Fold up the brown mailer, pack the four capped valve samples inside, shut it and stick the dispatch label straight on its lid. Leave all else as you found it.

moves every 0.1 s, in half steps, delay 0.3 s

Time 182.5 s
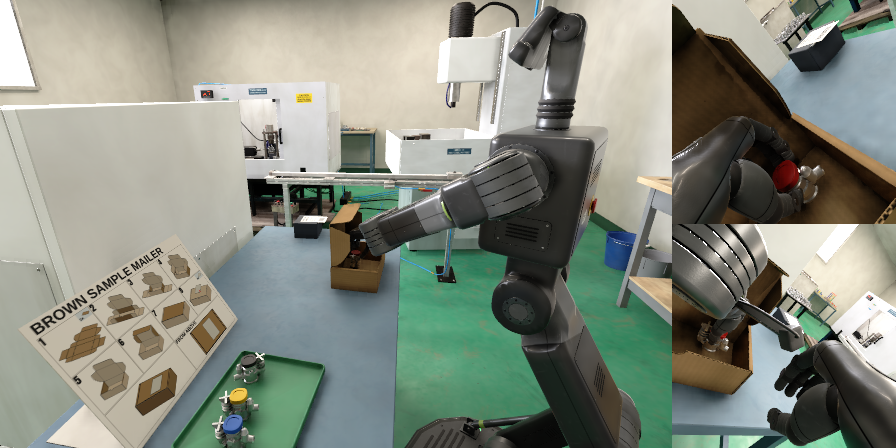C520 R560617554472594519422466552021t515529624i521564625m504565626r487566621l472567609e669570554 L511638550479597514581526447037t515480624i524428625m505426626r490458558l478459553e522580454

L502472496r500500502l500500502
L515460487i500499500m500499500r500500502l500500502
L538458474m500499500r500500502
L556460461t500501500i500498500r500500502
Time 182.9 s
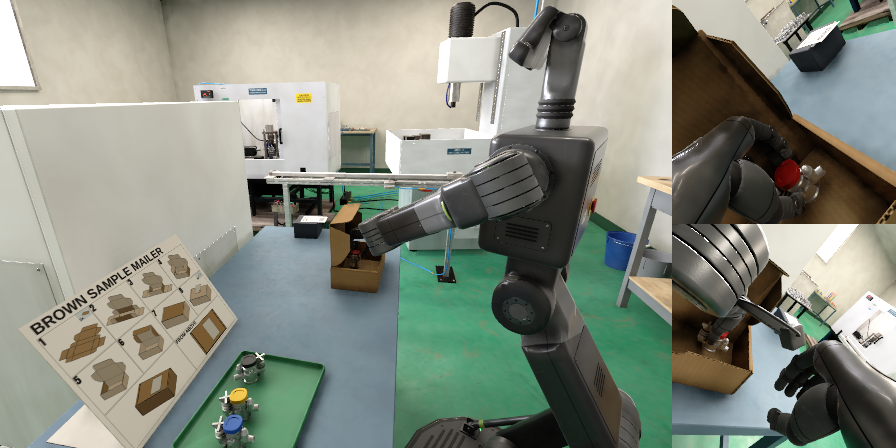C520 R560617554472594519422466552021t515529624i521564625m504565626r487566621l472567609e669570554 L512636550478597514581526447039t515480624i523427625m506426626r490459563l478460557e521580454

L566462455i500499500m500499500e488500489
L551470439498496501500t500502500i500498500m500498500r500501501
L519480414498490501500i500499500
L496490396499486498500t500502500i500499500
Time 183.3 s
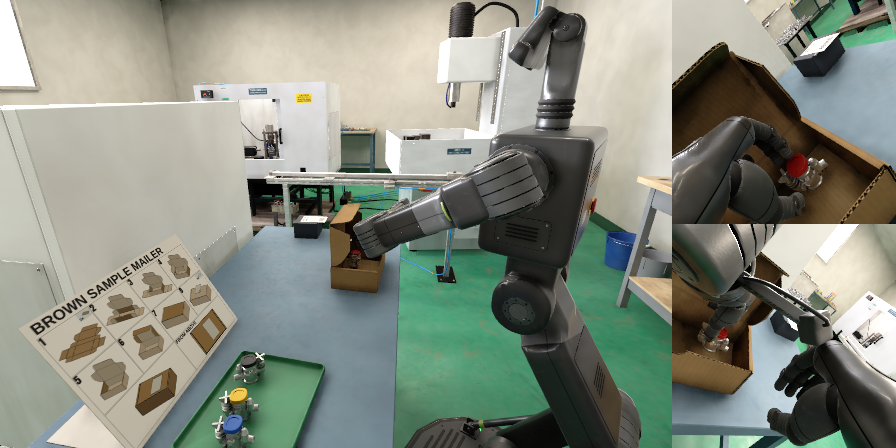C520 R560617554471594519422466552021t515529624i521564625m504565626r487566621l472567609e669570554 L522627543479597515581526447041t515481624i523425625m506425626r490459565l478460559e518580451

L486492389499484498500i500499500e462514436
L487494391500484500500t500502500i500498500m500499500e466512437
L487492391500484500500e469512438
L487496391497488500500i500499500e469510432
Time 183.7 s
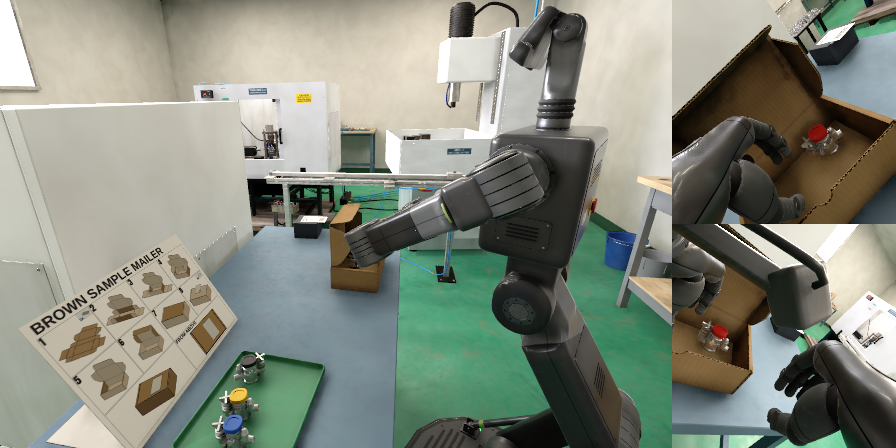C520 R560617554471594519422466552021t515529624i521564625m504565626r487566621l472567609e669570554 L523624523477597513585526454044t515483624i524424625m506424626r490460566l478460559e511583440

L483498392497492500500e469504422
L477500391e465498412
L476500390e467494405
L467498395500502500500e468484396
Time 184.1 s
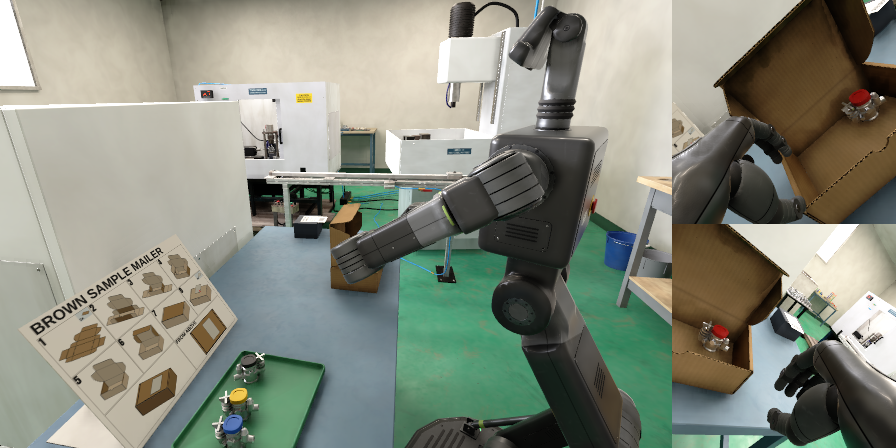C520 R561617554471594519422465552021t515529624i521564625m504565626r487566621l472567609e669570554 L520623501476597511589526462046t515484624i524422625m506423626r490460566l478460559e504585424

L453498404500508500500e466468385
L438498414500512500500e470452374
L431498417499514498500e478438367
L426498418499516498500e491428364
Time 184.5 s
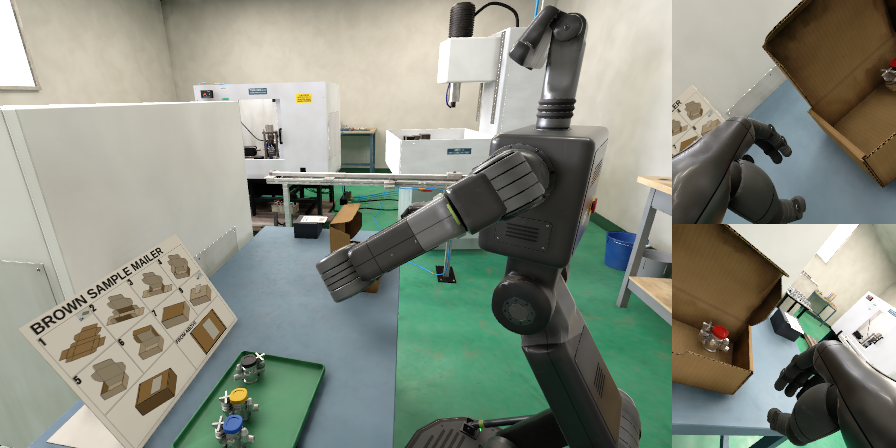C520 R561617554471594519422466552021t515529624i521564625m504565626r487566621l472567609e669570554 L513623479476596511588526460046t515484624i524422625m506423626r490460566l478460559e496581402

L425498420500516500500e504422364
L423496421500516500500m500499499
L426496421500518500500
L426496421500518500500m500499500
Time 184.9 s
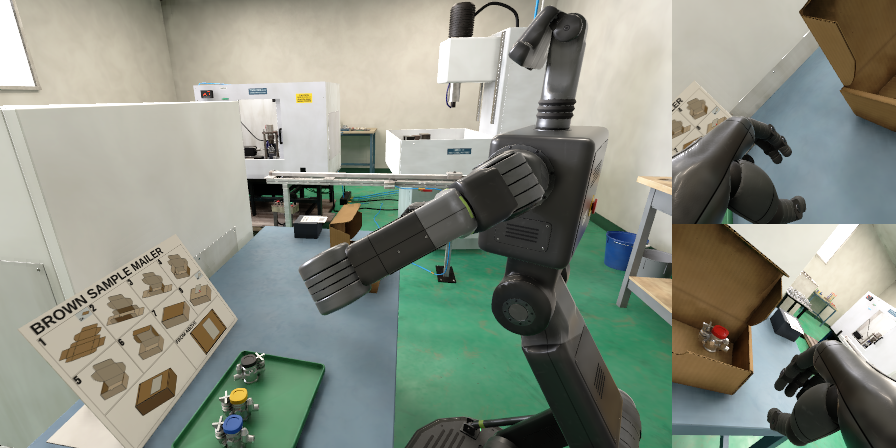C520 R560617553471594519422466552021t515529624i521564625m504565626r487566621l472567609e669570554 L497623462478597513583526450046t515484624i524422625m506423626r490460566l478460559e494566373

L425496420500516500500
L425496422500516500500t500501500i500499500
L425496422502516499500
L426496424502516499500
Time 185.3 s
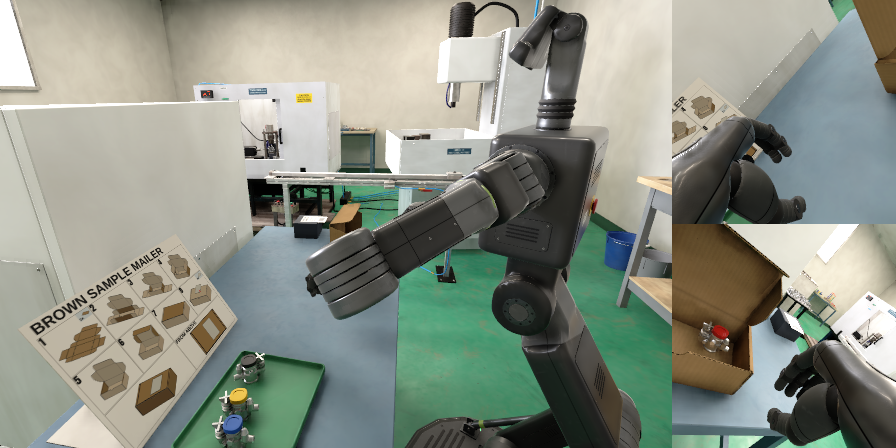C520 R560617553471594519422465552021t515529624i521564625m504565626r487566621l472567609e669570554 L481622445480597515576526440047t515484624i524422625m507422625r490460566l478460559e502551350

L425496422500516500500
L432496429500516500500
L444496443502514499500
L453498450500512500500
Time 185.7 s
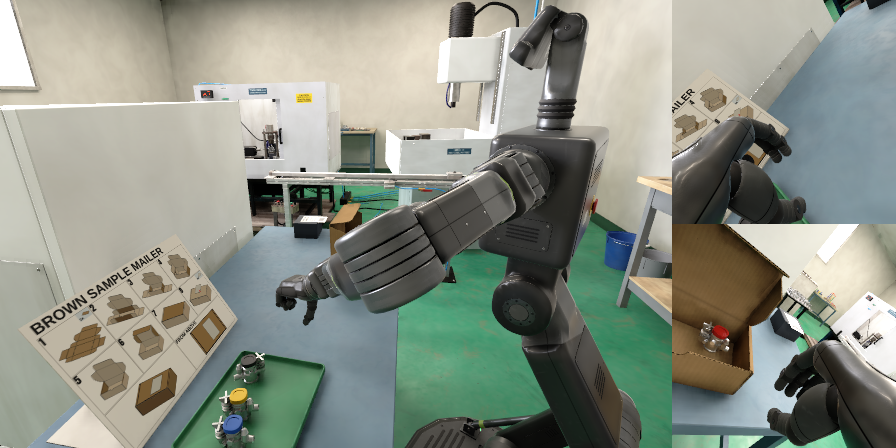C520 R560617553471594519422465552021t515529624i521564625m504565626r487566621l472567609e669570554 L465622428482597518568525431048t515485624i524422625m507422625r490460566l478460559e511541339

L461496460500508500500
L473498473500506500500
L483498486
L488498492500502500500
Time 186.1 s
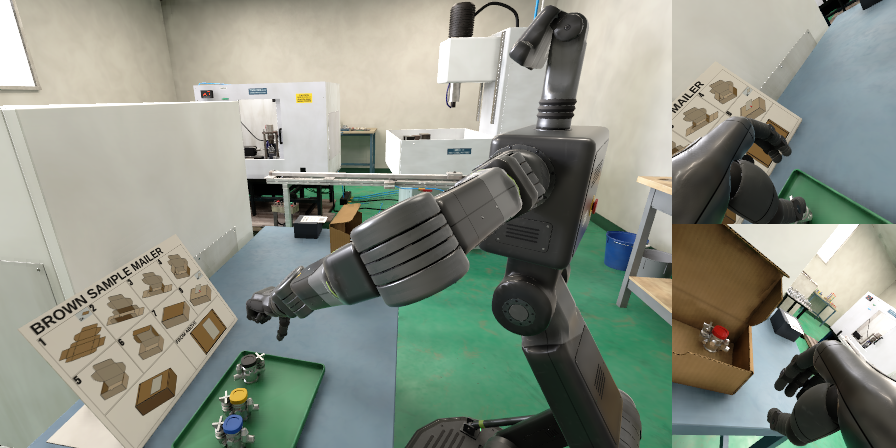C520 R560617553472594520422465552021t515529624i521564625m504565626r487566621l472567609e669570554 L455622416484597519562525426048t515485624i524422625m507422625r490460566l478460559e514537336

L488496489
L490496485500502500500
Re500500500 L490496488e489474512
L491498495500504500500e484474518
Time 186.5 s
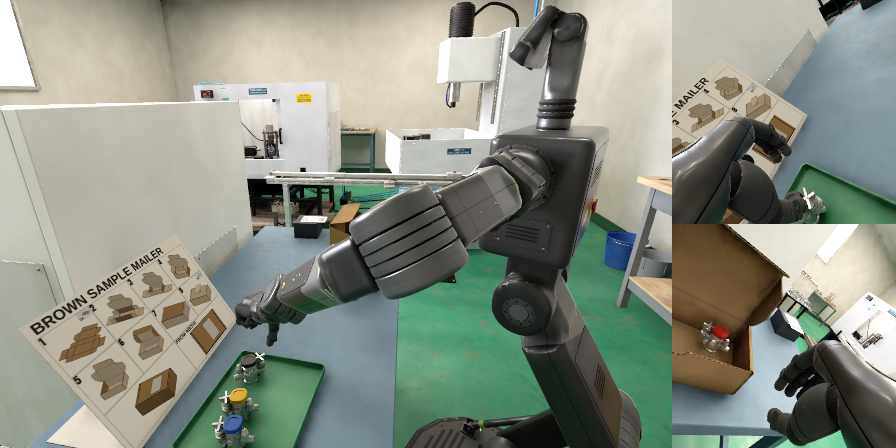C520 R560617553472594520422465552021t515529624i521564625m504565626r487566621l472567609e669570554 L452622413484597520561526425048t515485624i524422625m507422625r490460566l478460559e513535337

L489500496e484480516
L488500492e489486512
L491498492500502500500e492488509
L492498491500504500500e492490509
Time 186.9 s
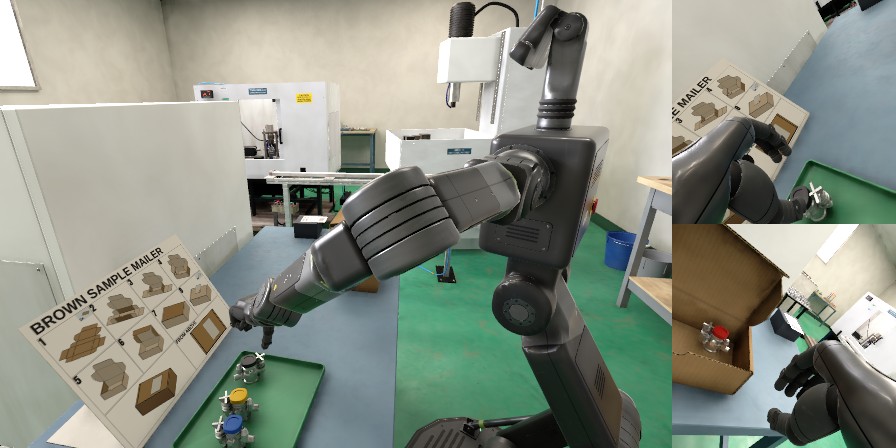C520 R560617553472594520422465552021t515529624i521564625m504565626r487566621l472567609e669570553 L449621411484597521559526423048t515485624i524422625m507422625r490460566l478460559e510531340

L489498491e494490508
L489500491500502500500
L491500492
L495498494
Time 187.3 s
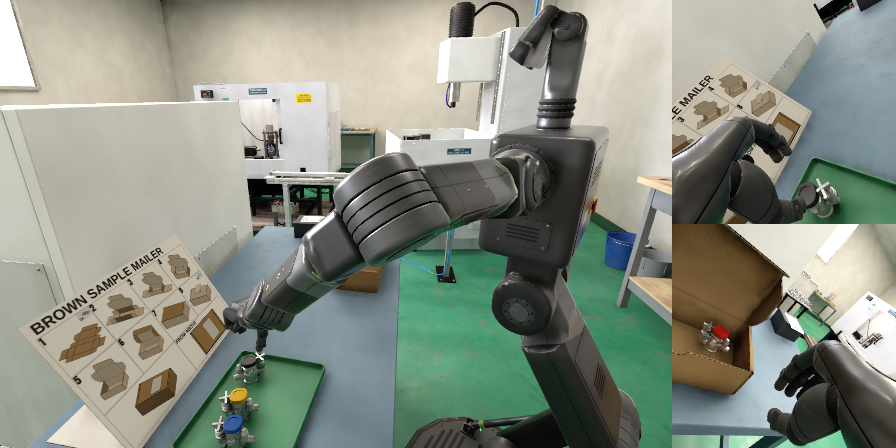C520 R560617553472594520422465552021t515529624i521564625m504565626r487566621l472567609e669570553 L447621409484596521557526422048t515485624i524422625m507422625r490460566l478460559e509528341

L499496498
hold
hold
hold
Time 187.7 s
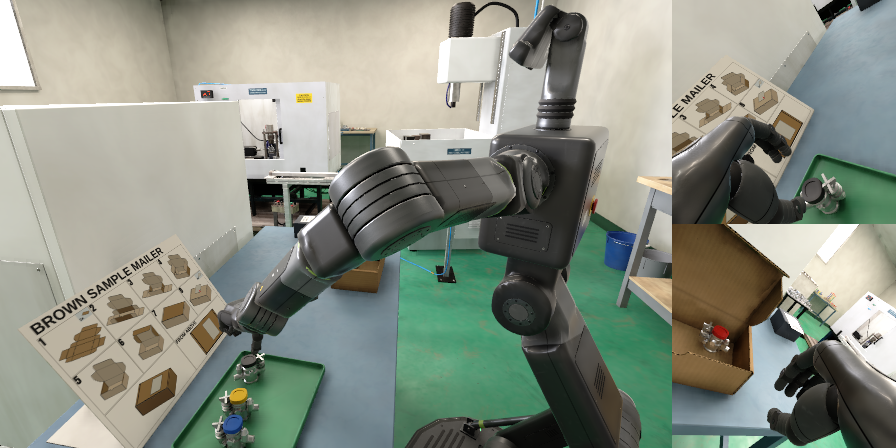C520 R560617553472594520422466552021t515529624i521564625m504565626r487566621l472567609e669570554 L446621407485596521557526422048t515485624i524422625m507422625r490460566l478460559e508527342

hold
hold
L501498504
hold
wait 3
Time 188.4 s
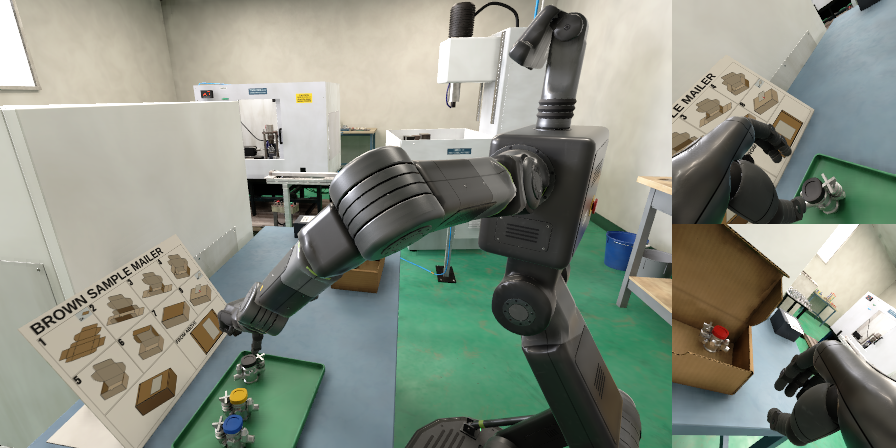C520 R560617553472594520422465552021t515529624i521564625m504565626r487566621l472567609e669570554 L446621408485596521557526422048t515485624i524422625m507422625r490460566l478460559e508528342

Le503508495
Le506510492
L501498502500502500500e506512492
Le508514491
Le508512491
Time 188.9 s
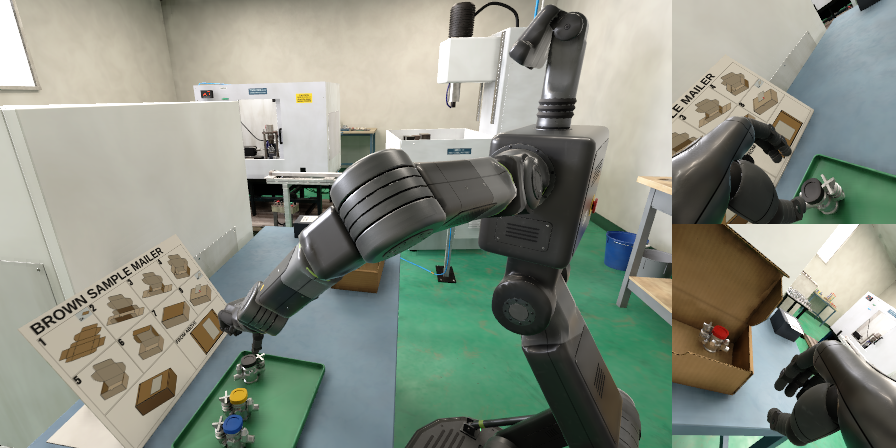C520 R560617553472594520422465552021t515529624i521564625m504565626r487566621l472567609e669570553 L446621408484596521557526422048t515485624i524422625m507422625r490460566l478460559e509529341

Le506514492
hold
Le506512492
hold
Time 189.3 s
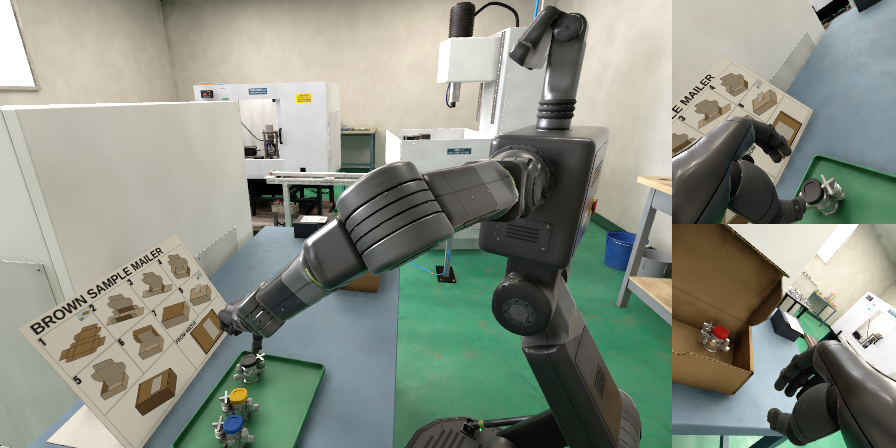C520 R560617553472594520422465552021t515529624i521564625m504565626r487566621l472567609e669570554 L446621408485596521556526422048t515485624i524422625m507422625r490460566l478460559e510531340

Le503508497
Le503508497
Le505512493
L496494498498490501500
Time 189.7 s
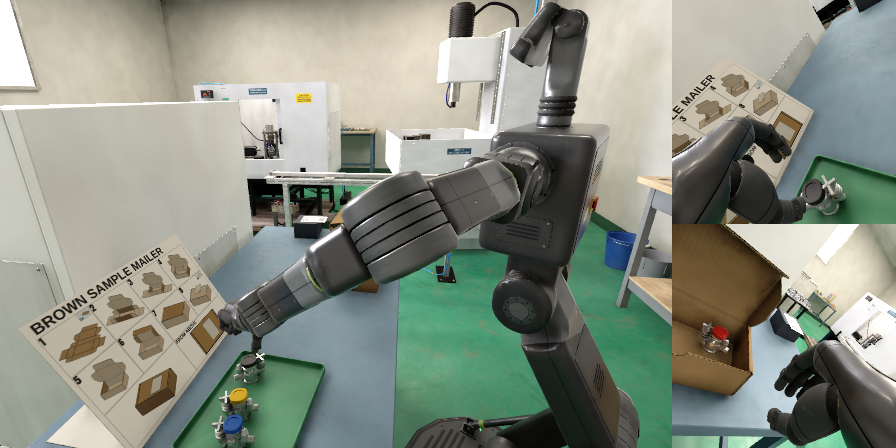C520 R560617553472594520422465552021t515529624i521564625m504565626r487566621l472567609e669570553 L446621408485596521556526422048t515485624i524422625m507422625r490460566l478460559e511533339

L491500495500474500500
L487502487499466498500
L486496486500462500500
L488498486500462500500
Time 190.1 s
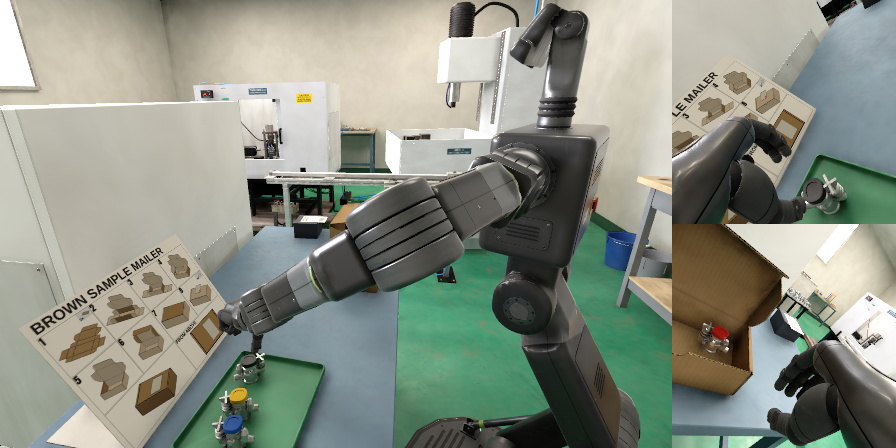C520 R560617553472594520422465552021t515529624i521564625m504565626r487566621l472567609e669569553 L445621407483597520563526427048t515485624i524422625m507422625r490460566l478460559e512534337

L487496490498462501500
L487500487498462501500
L487498487500462500500
L485498489500464500500
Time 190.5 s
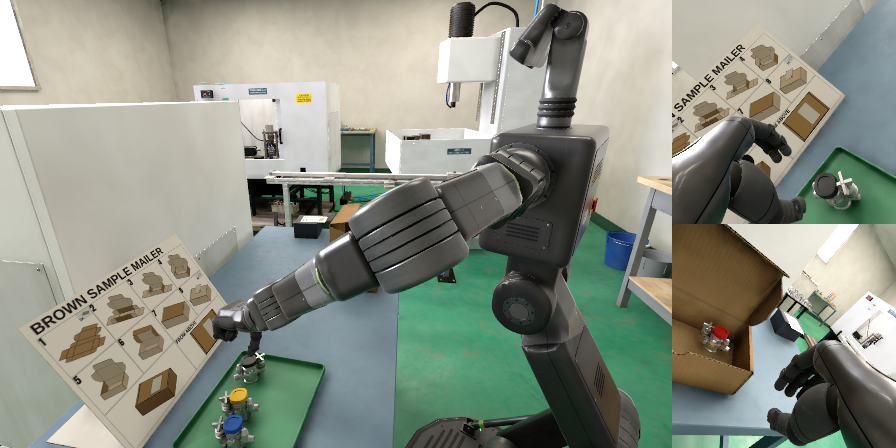C520 R560617553472594520422465552021t515529624i521564625m504565626r487566621l472567609e669570553 L442621404478597514581526447048t515485624i524422625m507422625r490460566l478460559e513534337

L485498489500464500500
L487498487500462500500
L487498487498462501500
L491498492497472500500
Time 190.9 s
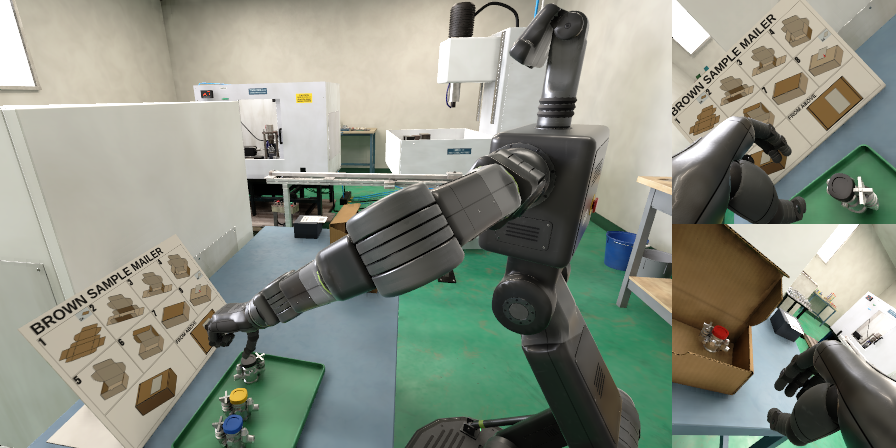C520 R560617553472594520422465552021t515529624i521564625m504565626r487566621l472567609e669570553 L438621401475597508592526471048t515485624i524422625m507422625r490460566l478460559e512537338

L496498498
L498498501500498500500
hold
hold
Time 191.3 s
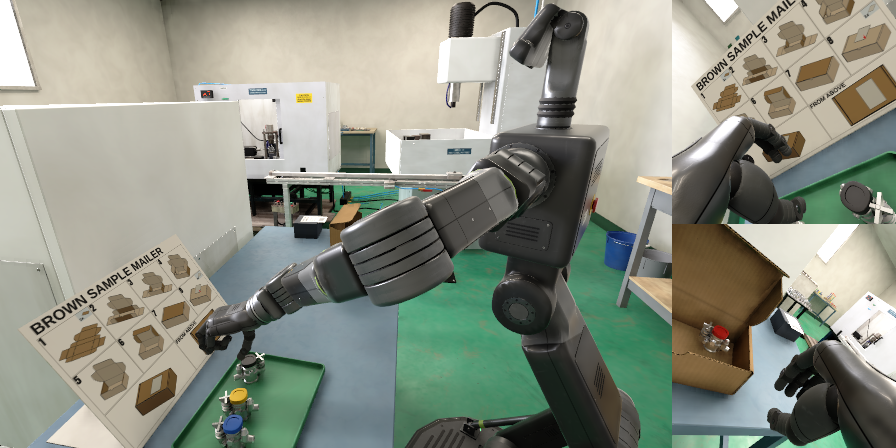C520 R560617553472594520422465552021t515529624i521564625m504565626r487566621l472567609e669570553 L436621398475597503596526490048t515485624i524422625m507422625r490460566l478460559e511540339

L505498503500510500500
L512498511500526500500
L517498514500536500500
L518498516500540500500
L517498517500540500500
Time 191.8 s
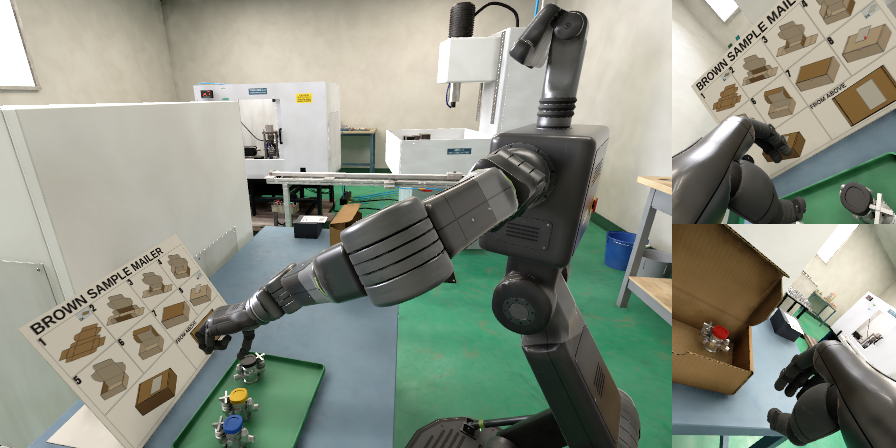C520 R560617553472594520422466552021t515529624i521564625m504565626r487566621l472567609e669570553 L437621399475597504595526485048t515485624i524422625m507422625r490460566l478460559e511538338

L517498517500540500500
L517498517500540500500
L517498517500540500500
L517500517500540500500
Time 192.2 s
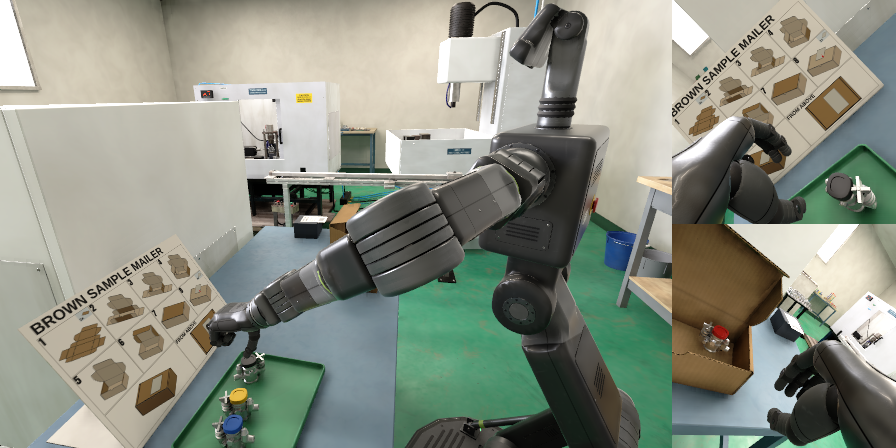C520 R560617553472594520422465552021t515529624i521564625m504565626r487566621l472567609e669570553 L441621403477597511587526458048t515485624i524422625m507422625r490460566l478460559e513535337

L517500517500538500500
L512498514500528500500
L505498509500514500500
hold
